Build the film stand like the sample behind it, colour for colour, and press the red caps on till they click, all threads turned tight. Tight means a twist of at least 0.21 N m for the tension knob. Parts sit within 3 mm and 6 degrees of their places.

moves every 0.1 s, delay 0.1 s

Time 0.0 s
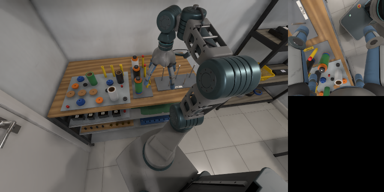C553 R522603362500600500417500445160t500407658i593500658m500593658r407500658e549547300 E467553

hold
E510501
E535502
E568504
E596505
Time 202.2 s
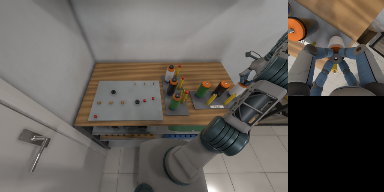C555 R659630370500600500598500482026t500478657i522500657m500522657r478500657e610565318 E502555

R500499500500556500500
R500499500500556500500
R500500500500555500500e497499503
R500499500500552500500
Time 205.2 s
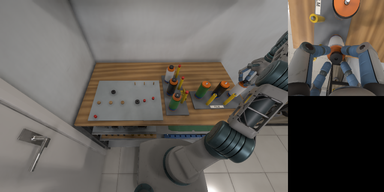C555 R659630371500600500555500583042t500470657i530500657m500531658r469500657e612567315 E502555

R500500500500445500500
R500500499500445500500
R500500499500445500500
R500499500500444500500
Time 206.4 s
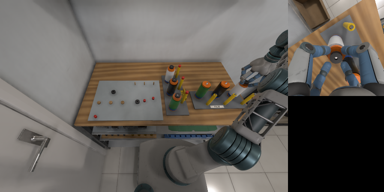C555 R659629370500600500407500464042t500470657i530500657m500531658r469500657e618573313 E502555

R500500501500448500500
R500500500500467501500
hold
R499500500501499500500
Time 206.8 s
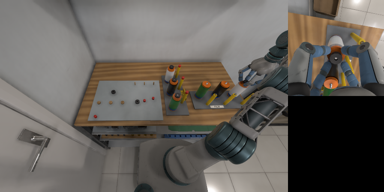C555 R659629370500600499444499417042t500470657i530500657m500531658r469500657e619573315 E502555

hold
hold
R500500500
Rt500504500i495500500m500494500r504500500
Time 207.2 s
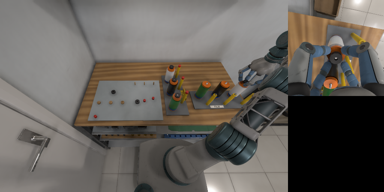C555 R659630371500600500444500417042t500470657i530500657m500531658r469500657e620573314 E502555

R500499500500502500500
Rt500504500i495500500m500494500r504500500
R500499500499502500500t500504500i495500500m500494500r504500500
Rt500504500i495500500m500494500r504500500
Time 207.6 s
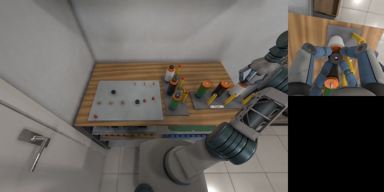C555 R659629371500600500442500418033t500474657i526500658m500525658r473500657e619573315 E502555

R500500500500501500500t500504501i495500500m500499500r504500501
R500500500501513500500t500499500i500500499r504500500
R500501500500534500500t500503499i494500498m500492497r504500499
R500501500500549500500t500508495i485500493m500483492r512500494
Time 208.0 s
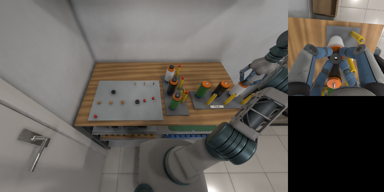C555 R659629371500600500431500428030t500475658i524500658m500525659r476500658e619573315 E502555

R500500500500555500500t500514493i478500489m500476488r520500489
R500500500500556500500t500515493i477500488m500475487r521500488e493500496
R500499500500556500500
R500499500500555500500t500513494
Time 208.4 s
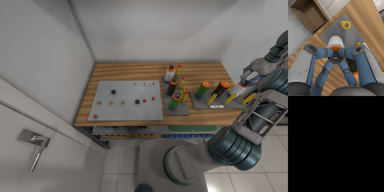C555 R659630370500600500400500499025t500477656i522500657m500522658r478500657e618573313 E502555

R500499500500555500500m500477488
R500499500500555500500
R500499500500555500500
R500499500500555500500
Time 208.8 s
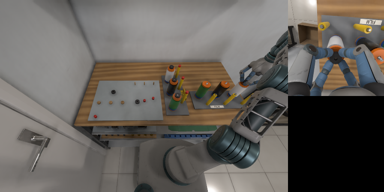C555 R659630370500600500430500571025t500477656i522500657m500522658r478500657e614570313 E502555

R500499500500555500500
R500499500500556500500
R500499500500556500500
R500499500500555500500e498498502
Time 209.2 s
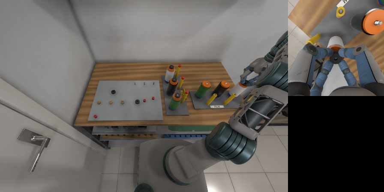C555 R659630371500600500503500600025t500477656i522500657m500522658r478500657e613568315 E502555

R500499500500555500500
R500499499500555500500
R500499499500556500500
R500499500500556500500
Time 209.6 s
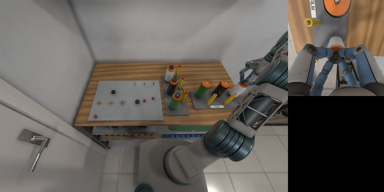C555 R659630370500600500574500567025t500477656i522500657m500522658r478500657e612566315 E502555

R500499500500556500500
R499499500500555500500
R499499500500555500500e499499501
R499499500500555500500
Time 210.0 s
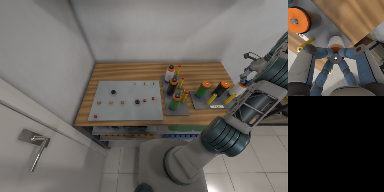C555 R659630370500600500600500492025t500477656i522500657m500522658r478500657e610565317 E502555

R500499500500555500500
R499499500500556500500
R499499500500556500500
R500499500500555500500
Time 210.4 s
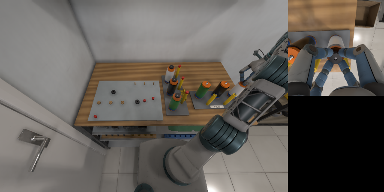C555 R659630370500600500563500422025t500477656i522500657m500522658r478500657e609565318 E502555

R500499500500555500500
R500499500500544500500
R500499500500522500500
R500499500500506500500
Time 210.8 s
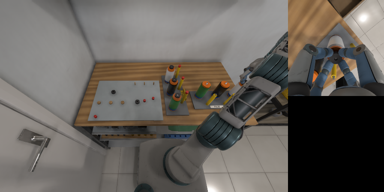C555 R659630370500600500503500400025t500477656i522500657m500522658r478500657e607564320 E502555

Rt500511495i481500491m500480490r517500491
Rt500509496i485500493m500483492r514500493
Rt500507497i488500495m500487494r511500495
R499499500500499500500t500502499i496500498m500496498r504500498
R499499500500498500500t500499500i501500500m500501500r499500500
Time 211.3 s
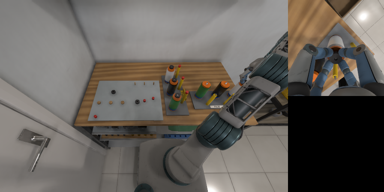C555 R659630370500600500498500400026t500477656i522500657m500522658r477500657e607564320 E502555

R500499500500498500500t500497500i503500500m500503500r497500500
R500500500500494500500t500495500i504500500m500504500r495500500
R500500500500476500500t500493500i507500499m500508499r494500500
R500500500500457500500t500496501i506500500m500506500
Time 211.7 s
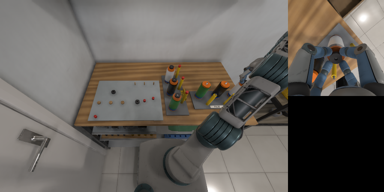C555 R659630371500600500507500400034t500473657i526500658m500526658r473500657e607564320 E502555

R500500500500447500500i504500500m500504500
R500500500500445500500m500501500e507502493
R500500500500445500500
R500500499500445501500
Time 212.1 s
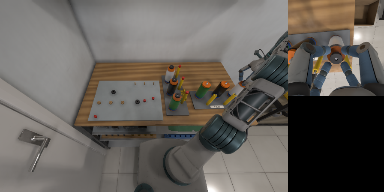C555 R659630371501600500574499432042t500470658i530500657m500530658r470500657e609565319 E502555

R499500500500444501500
R500500500500444500500
R501500499500445500500
R500500500500445500500
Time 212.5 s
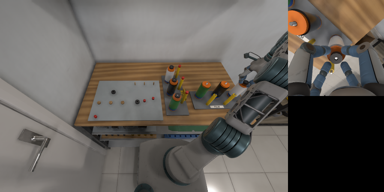C555 R659630370500600500600500507042t500470658i531500657m500530658r470500657e610565317 E502555

R500500501500444500500
R500500501500444500500e505506497
R500500500500445500500
R500500499500445500500
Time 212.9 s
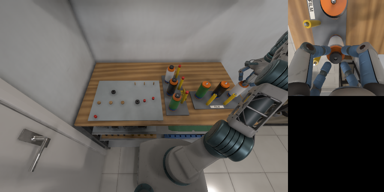C555 R659630371500600500571500570042t500470658i531500657m500530658r470500657e612567316 E502555

R499499500500444500500
R499500500500444500500
R500500500500445500500
R501500500500445500500
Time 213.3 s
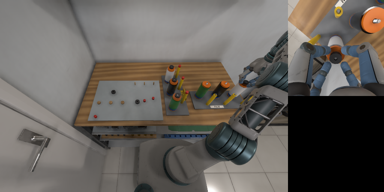C555 R659630371500600500498500600042t500470658i531500657m500530658r470500657e613568314 E502555

R500500500500445500500
R500500500500445500500e505507498
R500500500500445500500
R499500501500444500500
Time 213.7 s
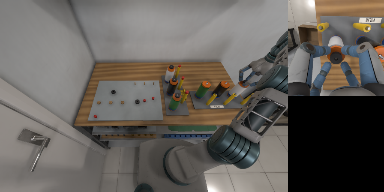C555 R659630370500600500426500568042t500470658i531500657m500530658r470500657e615570314 E502555

R500500499500445500500
R500500499500445500500
R499501500500445500500
R499501500500445500500
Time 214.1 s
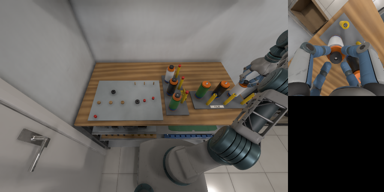C555 R659629371500600500402500483042t500470658i531500657m500530658r470500657e618573313 E502555

R500500500500445500500e501499500
R500500500500449500500
R500500499500467500500
hold
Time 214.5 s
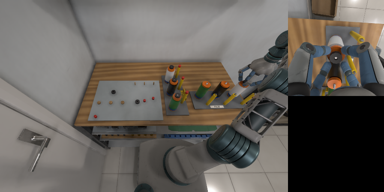C555 R659630371500600500435500424042t500470658i531500657m500530658r470500657e620574314 E502555

hold
hold
hold
R500500501500501500500t500505500i495500500m500495500r504500500
R500499501500502500500
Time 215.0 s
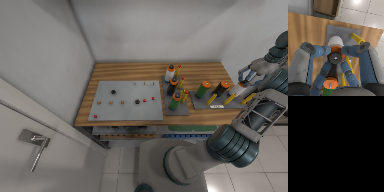C555 R659630370500600500443500418042t500470658i531500657m500530658r470500657e620574314 E502555

Rt500505500m500495500
R499500500500502500500t500505500i495500500m500495500r504500500
Rt500505500i495500500m500495500r504500500
R500500500500505500500t500503500i495500500m500495500
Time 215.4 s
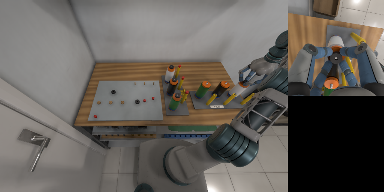C555 R659630371500600500442500419032t500475658i526500657m500526658r473500657e619574314 E502555

R500500500500523500500t500500499i501500500m500499500r504500501
R500500500500543500500r504500500
R500500500500553500500i501500499r502500500
R500500500500555500500t500508497i489500496m500489495r507500496
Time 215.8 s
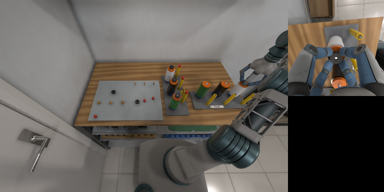C555 R659630371500600500419500442029t500476658i525500658m500524658r477500658e619574314 E502555

R500500500500556500500t500513495i480500492m500481491r515500492
R500499500500555500500t500517492i475500488m500475487r521500488
R499499500500555500500t500516493r521500489
R500499500500555499500
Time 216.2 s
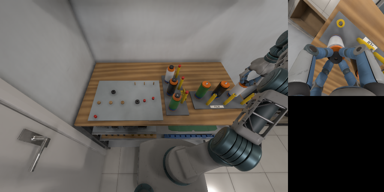C555 R659630371500600500400500509026t500478657i523500657m500522657r478500657e617573313 E502555

R500499500500555500500m500477488
R500499500500555500500e497496503
R499499500500555500500
R499499500500555500500
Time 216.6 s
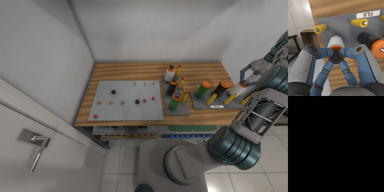C555 R659630371500600500446500584025t500478657i523500657m500522657r478500657e614570314 E502555

R499499500500555500500
R499499500500556500500
R499499500500556500500
R499499500500555500500
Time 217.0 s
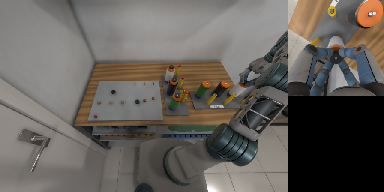C555 R659630371500600500523500597025t500478657i522500657m500522657r478500657e613569315 E502555

R499499500500555500500
R499499500500555500500
R499499500500555500500
R500499500500556500500
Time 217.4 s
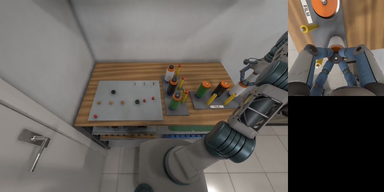C555 R659630370500600500586500550025t500478657i523500657m500522657r478500657e612567316 E502555

R500499501500556500500
R499499501500555499500
R500499501500555499500
R500499501500556500500
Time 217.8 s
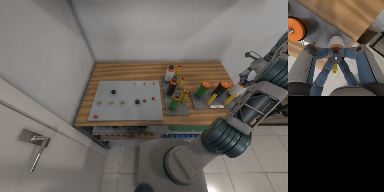C555 R659630370500600500598500482025t500478657i522500657m500522657r478500657e610565317 E502555

R500499501500556500500
R500499501500555500500
R500499501500555499500e497498502
R500499500500552499500
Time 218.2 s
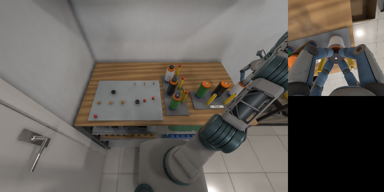C555 R659630371500600500555500416025t500478657i522500657m500522658r478500657e608565319 E502555

R500499500500534500500
hold
hold
hold
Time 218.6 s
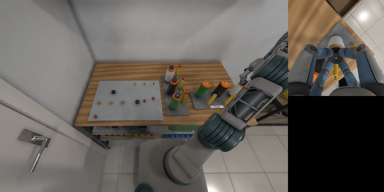C555 R659630370500600500498500400025t500478657i523500657m500522658r478500657e608564319 E502555

R500499500500499500500t500508497i488500495m500488495r511500495
R500499500500498500500t500499500i499500500m500499500r499500500
R500499500500498500500t500498500i502500500m500502500r498500500
R500500500500494500500t500496500i504500500m500504500r496500500
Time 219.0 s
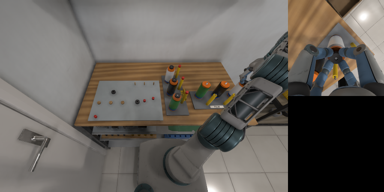C555 R659630371500600500499500400027t500477657i523500658m500523658r478500657e608564320 E502555

R500500500500476500500t500493499i507500499m500508499r493500499
R500500500500457500500t500494500r493500500
R500500500500447500500i504500500m500505499r496500500
R500500500500445500500m500501500
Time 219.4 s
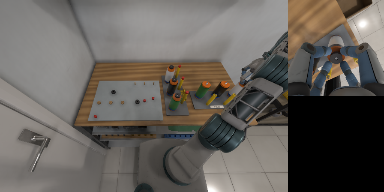C555 R659630371500600500532500405040t500471657i529500657m500529658r471500657e608565319 E502555

R500500500500444500500
R500500500500444500500
R500500500500445500500e506504494
R500500500500445500500
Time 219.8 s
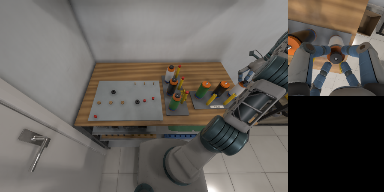C555 R659630371500600500586500449042t500470657i531500657m500531657r470500657e609565318 E502555

R500500499500445501500
R500500500500444500500
R500500500500444500500
R500500500500445500500
